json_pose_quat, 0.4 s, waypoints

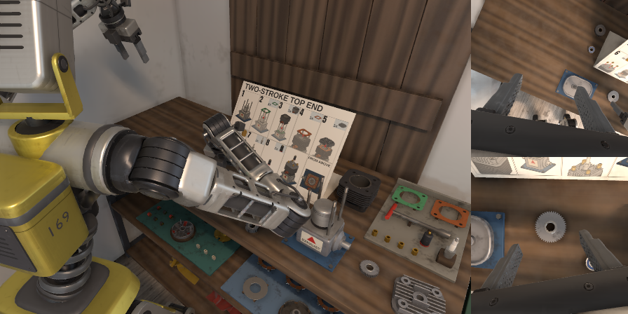R 415 -228 84, 34 -5 -94, -15 -99 0, 81. L 536 118 386, 37 -8 -92, -21 -98 0, 74. Base. Camera -330 -466 679, 79 23 -57, 27 -96 -1
{"right": {"position": [0.415, -0.228, 0.084], "rotation": [0.012, 0.982, -0.077, 0.173], "gripper": 0.081}, "left": {"position": [0.536, 0.118, 0.386], "rotation": [0.020, 0.976, -0.102, 0.193], "gripper": 0.074}, "base": [0.000, 0.000, 0.000]}

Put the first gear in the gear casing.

{"right": {"position": [0.440, -0.232, 0.017], "rotation": [0.013, 0.982, -0.077, 0.169]}, "left": {"rotation": [0.021, 0.976, -0.102, 0.193]}}
